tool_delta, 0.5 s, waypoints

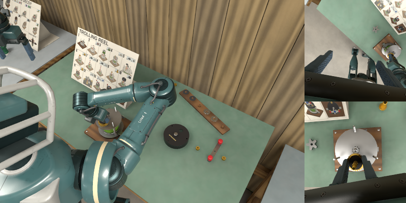R -247 857 624, 15 94 31, 90 0 -44, 32. L -536 575 724, 0 100 -1, 99 0 -11, 110. Base. Camera 990, -2 77 64, 100 3 0

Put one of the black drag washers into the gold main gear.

R500500500500500500514 L500500500 B500500500
